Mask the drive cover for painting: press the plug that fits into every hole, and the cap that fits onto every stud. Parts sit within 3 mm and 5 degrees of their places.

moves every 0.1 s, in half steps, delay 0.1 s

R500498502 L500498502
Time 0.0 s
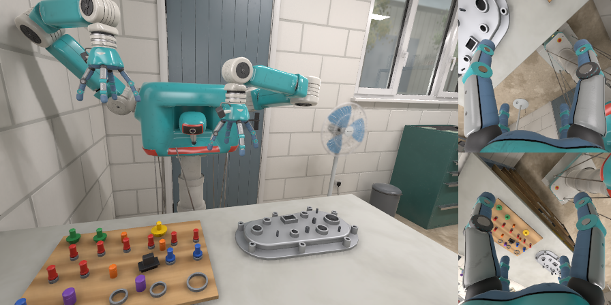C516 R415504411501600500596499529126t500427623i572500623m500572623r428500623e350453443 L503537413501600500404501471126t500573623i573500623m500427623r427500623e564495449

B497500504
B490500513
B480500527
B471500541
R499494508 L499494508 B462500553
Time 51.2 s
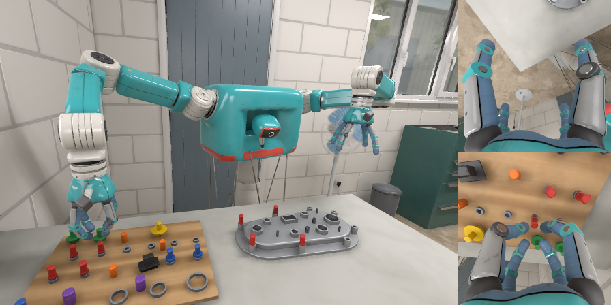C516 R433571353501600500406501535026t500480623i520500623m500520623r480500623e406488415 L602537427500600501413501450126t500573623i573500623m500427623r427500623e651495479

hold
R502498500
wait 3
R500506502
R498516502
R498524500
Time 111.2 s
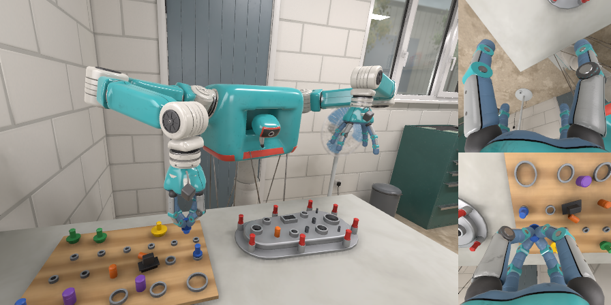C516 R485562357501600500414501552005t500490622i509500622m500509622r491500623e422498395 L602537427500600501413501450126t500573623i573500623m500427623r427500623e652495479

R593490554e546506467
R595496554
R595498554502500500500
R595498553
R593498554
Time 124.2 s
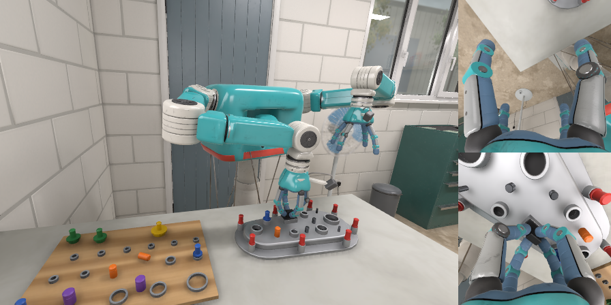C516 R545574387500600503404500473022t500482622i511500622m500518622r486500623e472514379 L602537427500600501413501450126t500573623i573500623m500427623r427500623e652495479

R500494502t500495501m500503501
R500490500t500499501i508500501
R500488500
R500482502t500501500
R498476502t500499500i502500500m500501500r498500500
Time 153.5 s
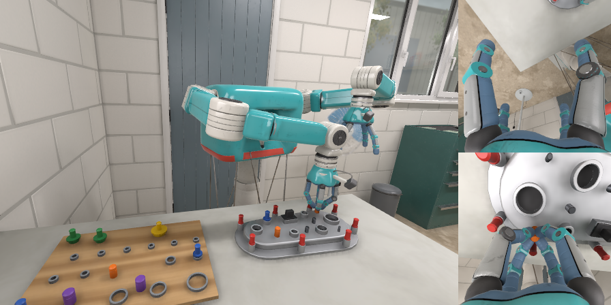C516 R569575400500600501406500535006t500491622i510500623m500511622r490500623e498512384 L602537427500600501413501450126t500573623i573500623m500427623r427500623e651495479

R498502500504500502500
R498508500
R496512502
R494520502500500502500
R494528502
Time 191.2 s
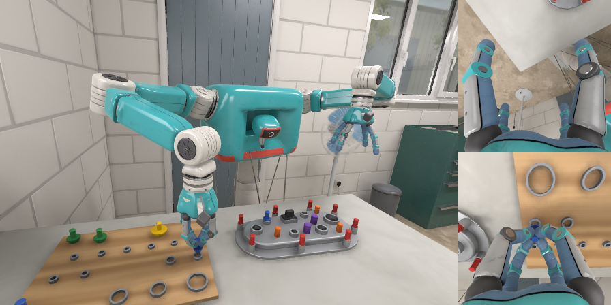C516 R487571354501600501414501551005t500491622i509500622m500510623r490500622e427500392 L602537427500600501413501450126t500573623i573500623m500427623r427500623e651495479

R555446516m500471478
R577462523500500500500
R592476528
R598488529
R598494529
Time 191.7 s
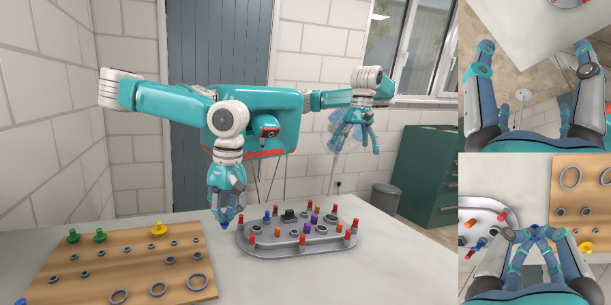C516 R506561360501600501414500551005t500491622i509500622m500510623r490500622e440499385 L602537427501600501413501450126t500573623i573500623m500427623r427500623e651495479

R598496529
R598498531
R598498531e590506480
R592502528e587504486
R579506523
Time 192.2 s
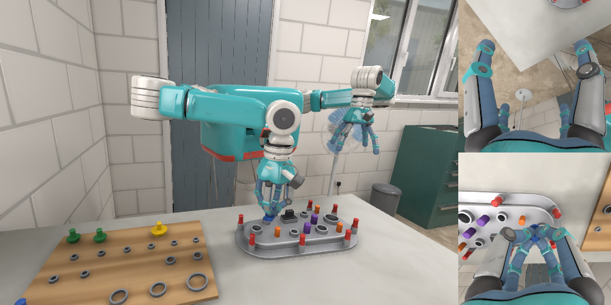C516 R533561368500600501414500551005t500491622i509500622m500510623r490500622e462502379 L602536427501600500413501450126t500573623i573500623m500427623r427500623e651495479

R561510520
R537512513498502500500
R518512507
R504506504
hold
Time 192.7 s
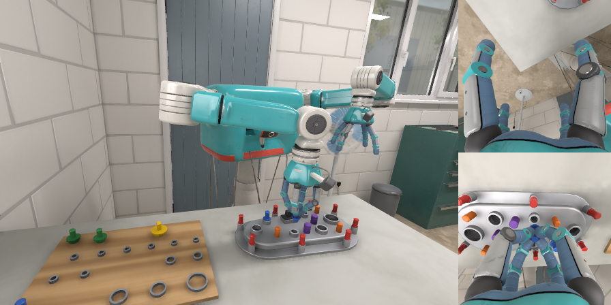C516 R544564372500600500415500552005t500491622i509500622m500510623r490500622e472504379 L602537427500600501413501450126t500573623i573500623m500427623r427500623e651495479

R498498502
hold
hold
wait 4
R498506502502500500500
R498516502
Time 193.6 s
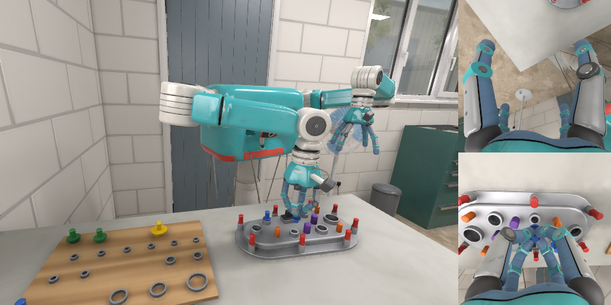C516 R544565372500600501415500552005t500491622i509500622m500510623r490500622e471505378 L602537427500600501413501450126t500573623i573500623m500427623r427500623e651495479

R498520502
R498518502
R500514502
R500512502
R500510502
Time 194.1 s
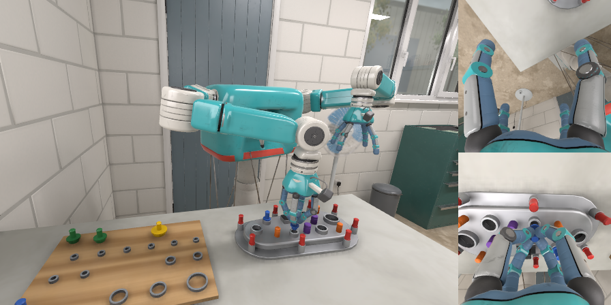C516 R544570372500600501415499552005t500491622i509500622m500510623r490500622e472508379 L602537427500600501413501450126t500573623i573500623m500427623r427500623e651495479

R498508502
R498508500
R498512502500500502500
R496516502
R494520502
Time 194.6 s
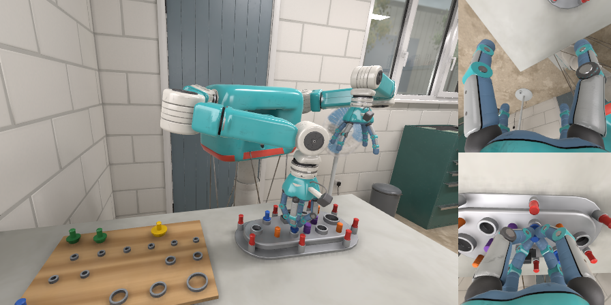C516 R544572372500600501415499552005t500492622i509500622m500510623r490500622e472509379 L602537427500600500413501450126t500573623i573500623m500427623r427500623e651495479

R492524501502500502500
R494524504
R492522503
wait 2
R494516504t500511494i485500491m500484491r516500491
R494510504t500500501i499500500m500499500r501500500
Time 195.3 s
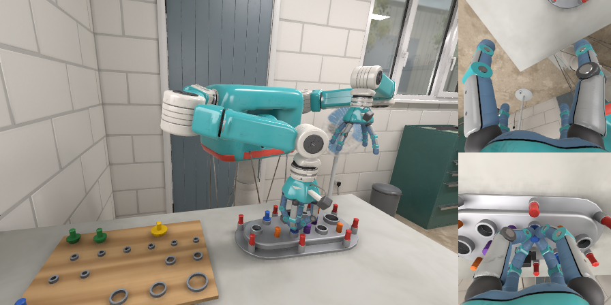C516 R544574372500600501415499552005t500491622i509500622m500510622r490500622e472510379 L602537428500600500413501450126t500573623i573500623m500427623r427500623e651495479

R496504504t500499500i501500500m500501500r499500500
R496500502500500500500t500498500i502500500m500502500r498500500
R496498502t500497499i503500500m500503500r497500500
Rt500492500i508500500m500508500r492500500
R498496502t500489499i510500500m500509500r490500499
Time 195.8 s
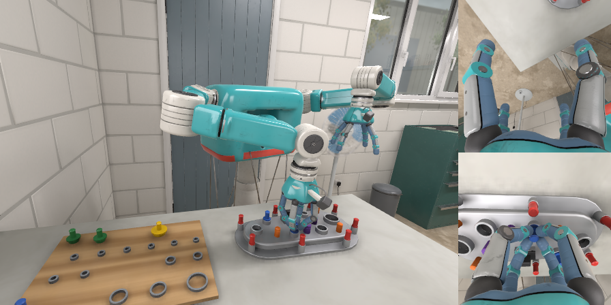C516 R544574372500600501415499552015t500486623i513500622m500514623r486500623e472509379 L602537427500600501413501450126t500573623i573500623m500427623r427500623e651495479

R500492502t500491500r492500500
R500482502t500496500r496500500
R498472500i502500501
R482466495
R465464488t500502501i499500501m500499501r501500501
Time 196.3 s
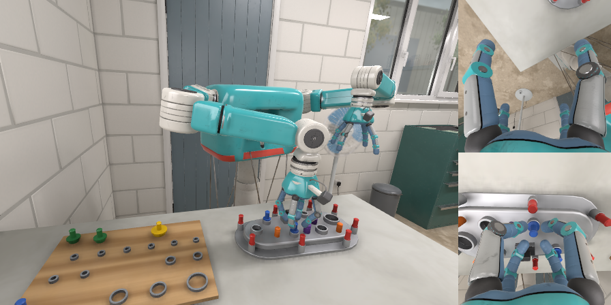C516 R543569371499600501415499552030t500478623i522500623m500521623r479500623e470507378 L602537427500600501413501450126t500573623i573500623m500427623r427500623e651495479

R437472476t500505498i493500497m500492497r507500497
R414484464t500502500i498500500m500499500r501500500
R399492459
R397494459498500500500i502500501
R396496461
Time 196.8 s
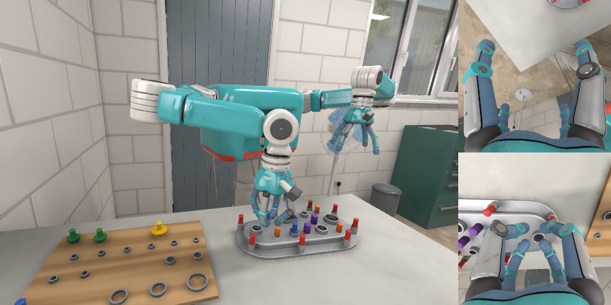C516 R520565361500600501415500552025t500481623i519500623m500519623r481500622e450503381 L602537427500600501413501450126t500573623i573500623m500427623r427500623e651495479

R397498459
R397498459498500502500
R397498459
R397496459
R397496459498500500500
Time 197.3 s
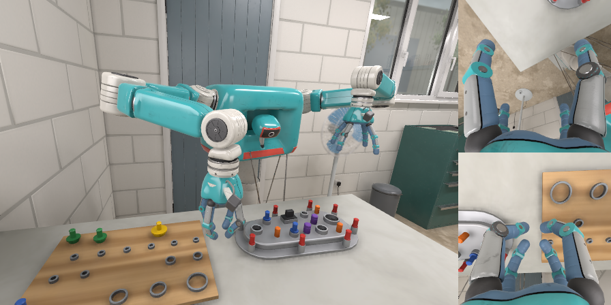C516 R493565349500600499415500552026t500480623i520500623m500520623r480500623e432500388 L602537427500600501413501450126t500573623i573500623m500427623r427500623e652495479

R397496459
R397496457e464486526
R397496459498500500500e470488522
R397496459e475490520
R396498461498500502500
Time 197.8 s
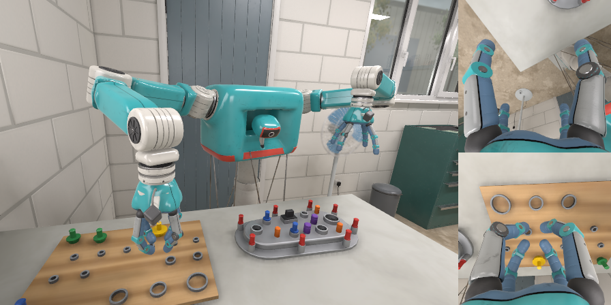C516 R465565337500600498415501552026t500480623i520500623m500520623r480500623e422497395 L602537427500600501413501450126t500573623i573500623m500427623r427500623e651495479

R397496459
R397496459
R399498459498500500500
R401502459
R402504461498500502500
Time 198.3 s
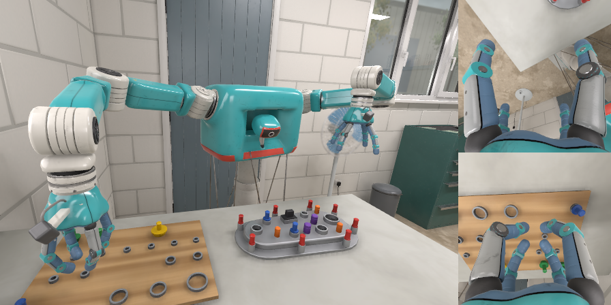C516 R438566324500600497415502552026t500480623i520500623m500520623r480500623e421499396 L602537427500600500413501450126t500573623i573500623m500427623r427500623e652495479

R414510468498500502500
R432516475
R457518485
R478516493
R492508497
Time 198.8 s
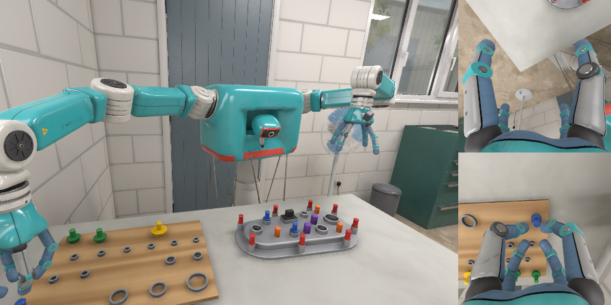C516 R423570318500600496415502552026t500480623i520500623m500520623r480500623e426506392 L602537427500600501413501450126t500573623i573500623m500427623r427500623e652495479

R498500500498500500500
hold
hold
hold
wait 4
R500506500
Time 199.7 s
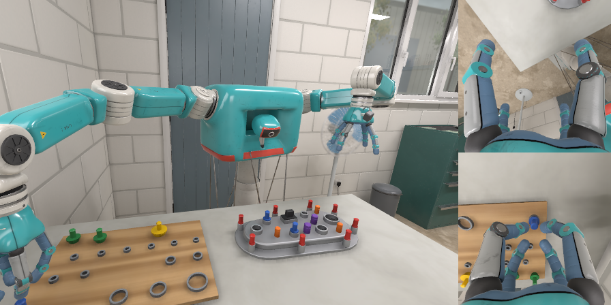C516 R423571317500600495415503552026t500480623i520500623m500520623r480500623e425506392 L602537427500600501413501450126t500573623i573500623m500427623r427500623e651495479

R500516498
R500522498
R500522500t500504500i496500500m500497500r503500500
R500520502m500496500r504500500
R500516502t500505500i495500500m500496500
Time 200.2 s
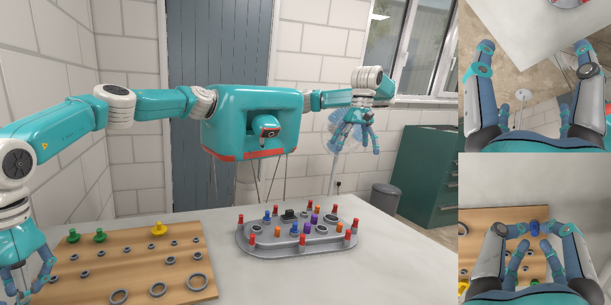C516 R423577317500600495415503552022t500483623i518500623m500518623r482500623e427509391 L602537427500600501413501450126t500573623i573500623m500427623r427500623e651495479

R500510500t500505500i495500500m500495500r504500500
R498504500t500505500i495500500m500495500r504500500
R498500502t500505500i495500500m500495500r504500500
Rt500505500i495500500m500495500r504500500
R500498502t500499500i495500500m500499500r505500500
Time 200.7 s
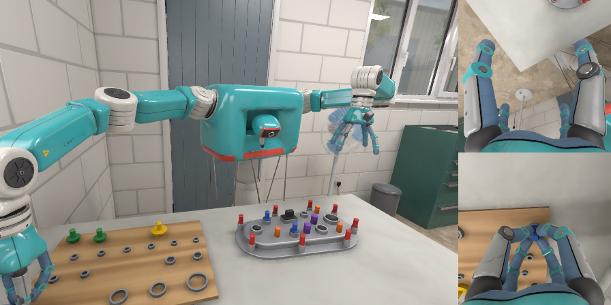C516 R423579317500600495415503552011t500489624i511500623m500513624r486500623e428510391 L602537427500600501413501450126t500573623i573500623m500427623r427500623e651495479

R500496502t500501499i498500499m500498499r501500499
R500486502t500509495i488500493m500486492r512500493
R500472502t500518490i477500484m500475484r523500485
R508448507t500522485i471500477m500469477r530500478
R521428511t500520486
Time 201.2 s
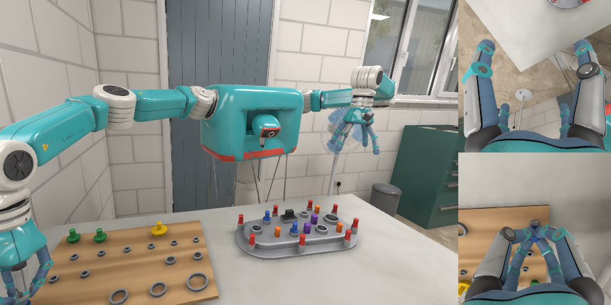C516 R424573317500600495415503552006t500492622i508500622m500511622r489500622e426507392 L602537427500600501413501450126t500573623i573500623m500427623r427500623e651495479

R546430525i474500480
R572446539t500518487
R589468548502498498500
R595484553
R599494555
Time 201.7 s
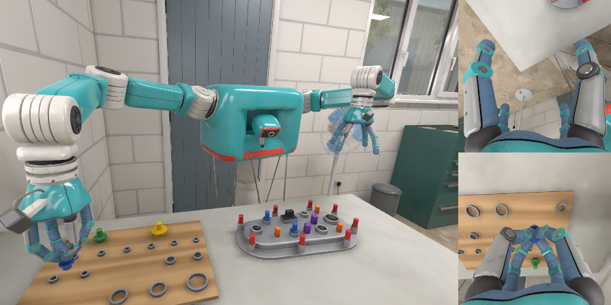C516 R442561328500600496414502552005t500492622i508500622m500511622r489500622e418496399 L602537427500600501413501450126t500573623i573500623m500427623r427500623e651495479

R599498555502498500500
R599498555
R599498553502496498500e511492493
R599498553
R599498555
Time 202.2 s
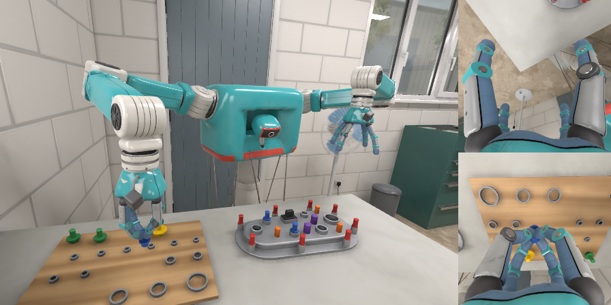C516 R469561343500600497413502550005t500492622i508500622m500511622r489500622e420494398 L602537427500600501413501450126t500573623i573500623m500427623r427500623e651495479

R599500555502498500500
R599498555
R599498555502498498500
R599498555502496498500
R597498555e554510466
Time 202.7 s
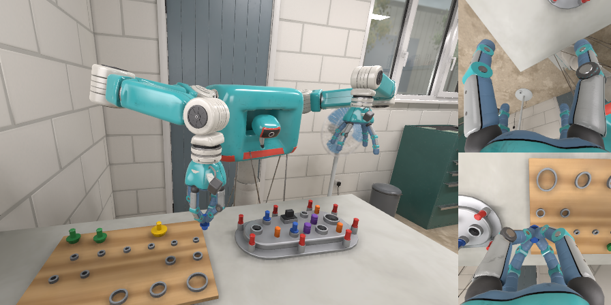C516 R495561358500600498412501548005t500492622i508500622m500511622r489500622e429498390 L602537427500600501413501450126t500573623i573500623m500427623r427500623e651495479

R597498555500498500500e560508466
R599498555e573510465
R599498555502498498500e578512467
R599496555502496498500i475501481m499470478
R597498555i475501481m499470477r529501478
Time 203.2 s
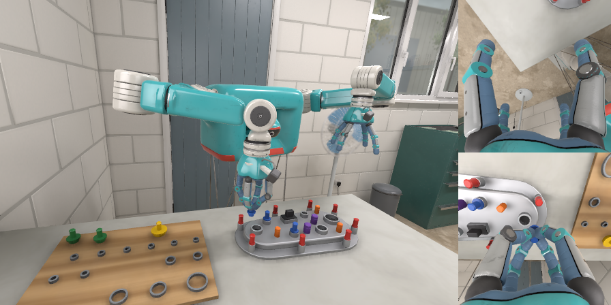C516 R521561374500600499411500545005t500492622i508500622m500511622r489500622e449500382 L602537427501600501413501450126t500573623i573500623m500427623r427500623e651495479

R597498555500498500500i475501481m499470477r529501478
R597498555t499518488i475501481m499470477r529501478
R597498555502498500500i475501481m499470477r529501478
R595498553i475501481m498470477r529501478
R581504548500498498500i475501481m498470477r529501478
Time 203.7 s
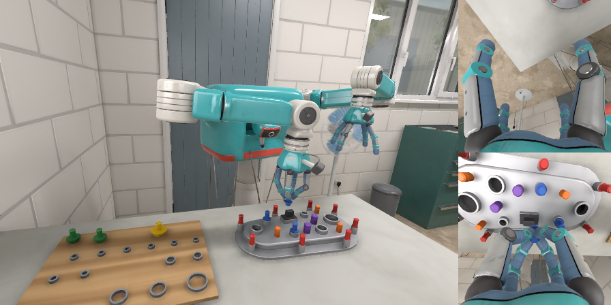C516 R547561388499600500410499544005t500492622i508500622m500511622r489500622e475504379 L602537427501600501413501450126t500573623i573500623m500427623r427500623e651495479

R566510539t499518488i475501481m498470477r529501478
R540514525t499518488i475501481m498470477r529501478
R519512513t499518488i475501481m498470477r529501478
R506508504t499518488i475501481m498470477r529501478
Rt499518488i475501481m498470477r529501478
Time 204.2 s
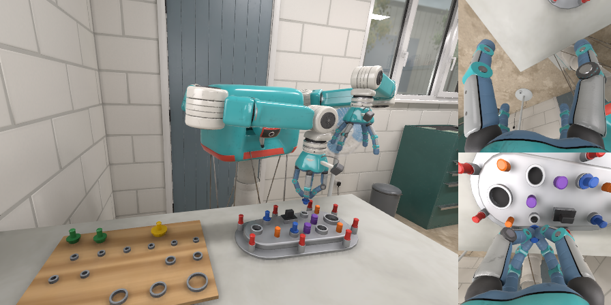C516 R558564394500600500410500543005t500492622i508500622m500511622r489500622e486506380 L602537427500600501413501450126t500573623i573500623m500427623r427500623e651495479

Rt499518488i475501481m498470477r529501478
R498496502500498500500t499518488i475501481m498470477r529501478
Rt499518488i475501481m498470477r529501478
Rt499518488i475501481m498470477r529501478
R500498502i475501481m498470477r529501477
R500506500i475502481m498470477r529501477
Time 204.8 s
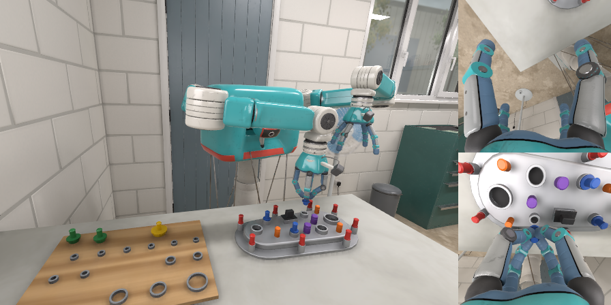C516 R557565394500600500410500543005t500492622i508500622m500511622r489500622e486506380 L602537427500600501413501450126t500573623i573500623m500427623r427500623e651495479

R498516500502500502500t499518488i475502482m498470477r529501478
R498520500t499518488i475502482m498470477r529502478
R500520500502500500500t499518488i475502482m498470477r529502478
R500514502t499518488i475502481m498470477r529502478
R498510502t499518488i475502481m498470477r529502478
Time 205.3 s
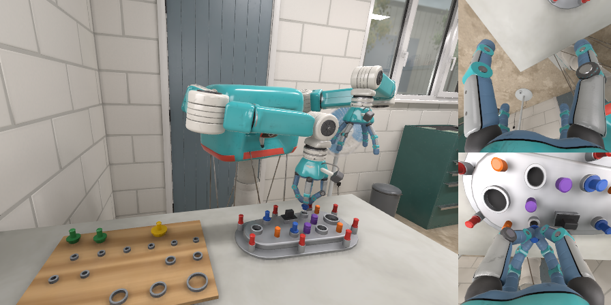C516 R558569394499600502410499543005t500492622i508500622m500511622r489500622e486509380 L602537427500600501413501450126t500573623i573500623m500427623r427500623e652495479

R498508502t499518488i475502481m497470477r529502478
R500510502t499518488i475502482m497470477r529502478
R500510502t499518488i475502482m497470477r529502478
R498512502t499518488i475502482m497470477r529502478
R496516502t499518488i475502482m497470477r529502478
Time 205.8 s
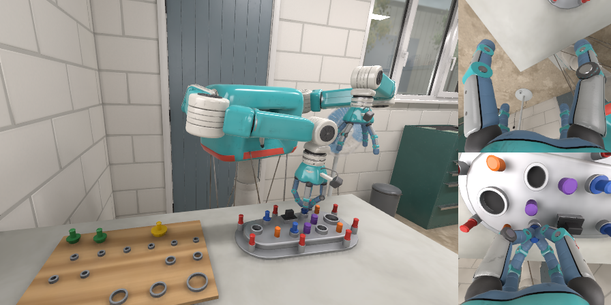C516 R558572394500600501410499543005t500492622i508500622m500511622r489500622e486511380 L602537427500600500413501450126t500573623i573500623m500427623r427500623e651495479

R494522502500500502500t499518488i475502482m497471478r529502478
R494524502t499518488i475502482m497471478r529502478
R494528502502500504500t500519487i473500479r527500480
R492522501
hold
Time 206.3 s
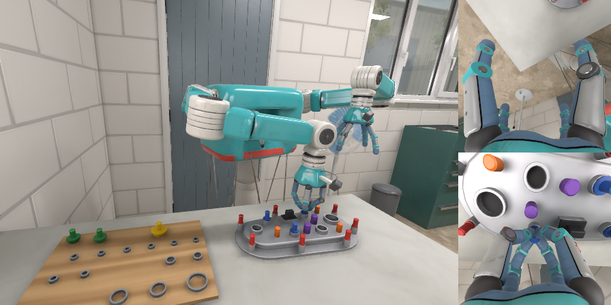C516 R558574394499600501410499543005t500492622i507500621m500511622r489500622e486512380 L602536428500600500413501450126t500573623i573500623m500427623r427500623e652495479

hold
R494516502t500510494i485500491m500484491r515500491
R494510502t500499500i499500500m500499500r501500500
R496504502500500500500t500498500i501500500m500501500r499500500
R496500502t500498500i502500500m500502500r498500500
R498498502t500497500i503500500m500503500r497500500
Rt500491500i510500500m500508500r492500500
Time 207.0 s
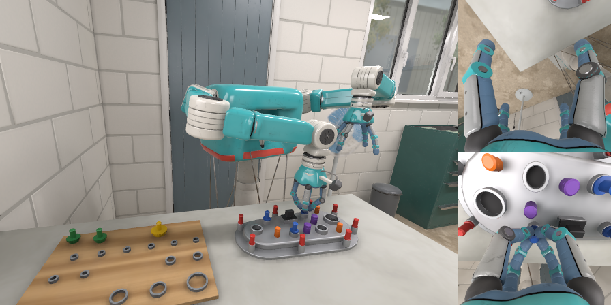C516 R557574394499600501410499543010t500489622i510500622m500513622r486500622e486512380 L602537427500600501413501450126t500573623i573500623m500427623r427500623e651495479

R498496502t500488500i512500500m500509500r490500500
R498492502t500492501i509500501m500507501r493500501
R500480502r498500501
R498470500i502500501r500500501
R482466497
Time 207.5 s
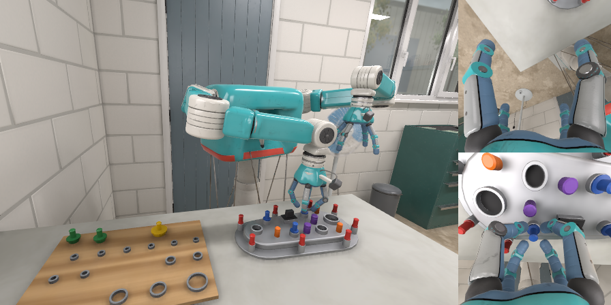C516 R557571394499600501410498543029t500479623i520500623m500521623r478500623e486510380 L602537427500600501413501450126t500573623i573500623m500427623r427500623e651495479

R460466493m500499500
R431472487t500505498i493500497m500492497r507500497e432478491
R405482482t500501500i499500500m500499500r501500500e408480494
R393492481t500507497i491500496m500491496r510500496e394482499
R389496480t500499501i502500502m500502501r499500501
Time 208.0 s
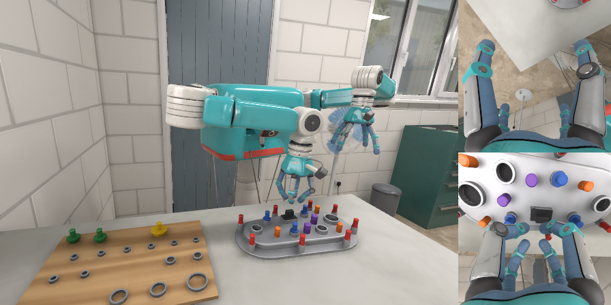C516 R541565390499600501410499543023t500481622i518500622m500518622r481500622e466504379 L602536427500600500413501450126t500573623i573500623m500427623r427500623e652495479

R389496478r498500501
R389496478500502500500i505500502
R389498480m500503501
R389496478500500500500t500499500
R389496478
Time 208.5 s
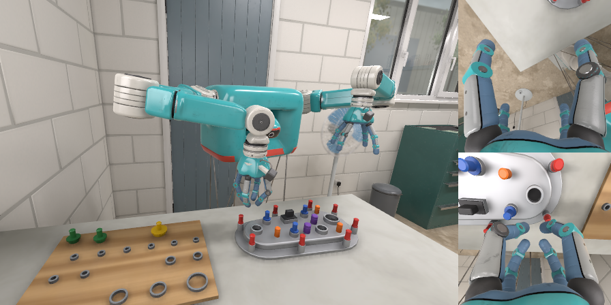C516 R511565383500600501410499543025t500481623i520500623m500519623r480500623e436500387 L602537427500600501413501450126t500573623i573500623m500427623r427500623e651495479

R389498478500500500500
R389498478
R389496478
R389496478
R389496478
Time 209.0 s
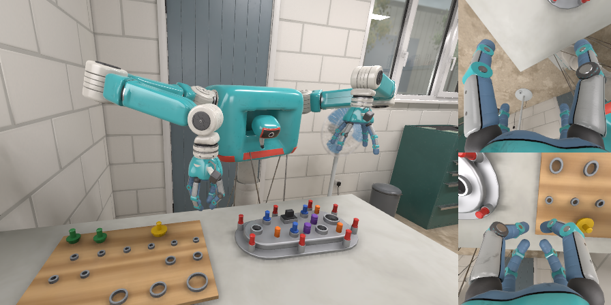C516 R481565377500600501410500543026t500480623i520500623m500520623r480500623e414492404 L602537427500600501413501450126t500573623i573500623m500427623r427500623e651495479

R389498480
R389498480498500500500
R389496478
R389496478
R389500478
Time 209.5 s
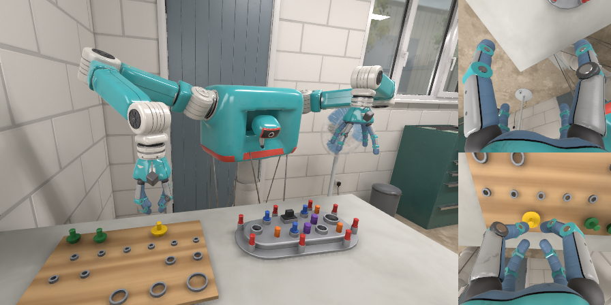C516 R452565370501600500410501544026t500480623i520500623m500520623r480500623e405483420 L602537427500600501413501450126t500573623i573500623m500427623r427500623e651495479

R393506481
R407512484
R427516487
R455518491
R478516497
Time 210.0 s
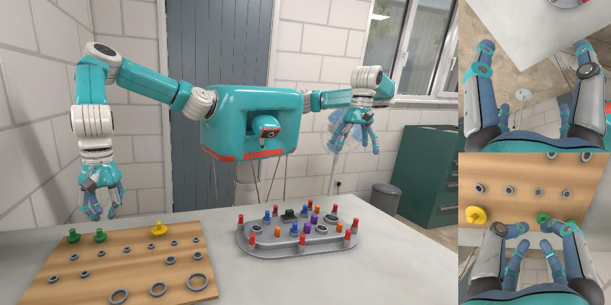C516 R428569364501600500410501544026t500480623i520500623m500520623r480500623e403481424 L602537427500600500413501450126t500573623i573500623m500427623r427500623e651495479

R492510499
R498502502
hold
hold
R500506502
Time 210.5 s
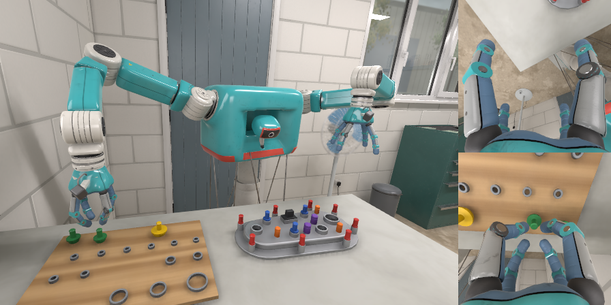C516 R426571364501600500410501544026t500480623i520500623m500520623r480500623e404481424 L602537427500600501413501450126t500573623i573500623m500427623r427500623e651495479

R500516502
R500524502
R500526502t500504500i496500500m500496500r504500500
R500522502t500505500m500495500
R500516502t500505500i496500500r505500500
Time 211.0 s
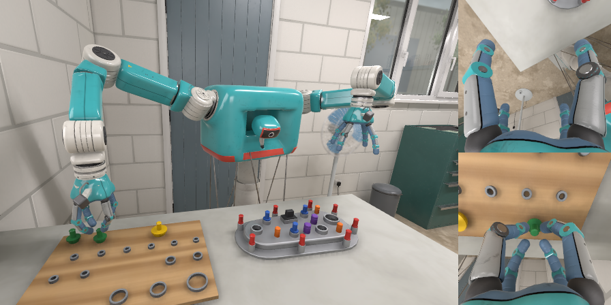C516 R426577364501600500410501544021t500483623i518500623m500518623r482500623e404483422 L602537427500600501413501450126t500573623i573500623m500427623r427500623e651495479

R500510502t500505500i495500500m500495500r505500500
R500506500t500505500i495500500m500495500r505500500
Rt500505500i495500500m500495500r505500500
Rt500505500i495500500m500495500r505500500
R498498502i495500500m500499500r505500500
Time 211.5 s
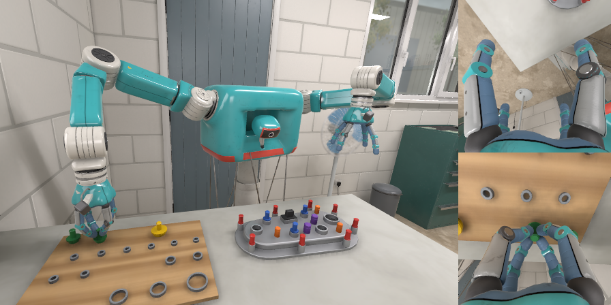C516 R427579364501600500410501544010t500489624i512500623m500512624r488500624e404484421 L602537427500600501413501450126t500573623i573500623m500427623r427500623e651495479

R498496502t500499500i495500500r501500500
R500486502t500508495i488500493m500486492r512500493
R502472502t500517489i478500484m500475483r523500483
R510446503t500520487i474500480m500472480r528500480
R524428502t500515491i479500486m500478486r522500486
